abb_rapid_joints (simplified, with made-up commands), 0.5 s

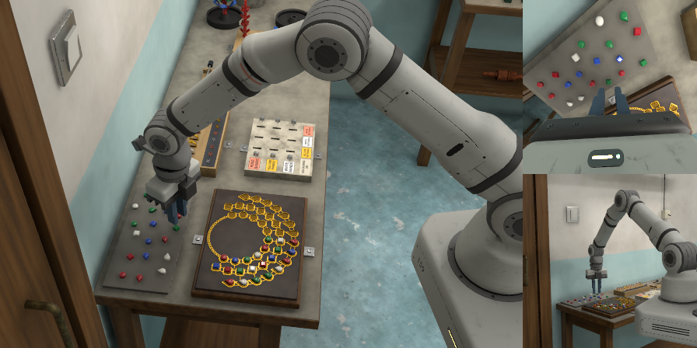R joints 26 51 87 0 42 17, 606 -267 59, -1 1 -100, -69 -73 0, 18. Torso joints 562. Base. Camera 597 565 995, -14 -70 -70, -99 16 3
MoveAbsJ [26.1,51.1,87.2,0.2,42.4,17.0], v10, fine, tool0;
g_MoveTo 17.8;
Set_torso [561.8];
Set_base [0.0,0.0,0.0];

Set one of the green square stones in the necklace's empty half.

MoveAbsJ [26.0,52.5,85.2,0.4,42.3,18.3], v30, fine, tool0;
Set_base [0.1,0.0,0.0];
